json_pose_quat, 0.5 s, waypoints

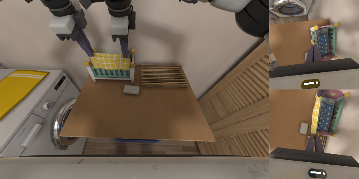R 528 41 243, 29 -1 -96, 96 -3 29, 7. L 533 203 244, 29 -1 -96, 96 -3 29, 3. Base. Head 0 52. Camera 145 0 465, 62 0 -79, 0 -100 0
{"right": {"position": [0.528, 0.041, 0.243], "rotation": [0.103, 0.710, 0.689, 0.101], "gripper": 0.007}, "left": {"position": [0.533, 0.203, 0.244], "rotation": [0.106, 0.711, 0.688, 0.101], "gripper": 0.003}, "base": [0.000, 0.000, 0.000], "head": [0.000, 0.908]}

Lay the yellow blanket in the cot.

{"right": {"position": [0.675, 0.046, 0.227], "rotation": [0.177, 0.694, 0.676, 0.172]}, "left": {"position": [0.680, 0.208, 0.227], "rotation": [0.182, 0.694, 0.675, 0.173], "gripper": 0.000}}
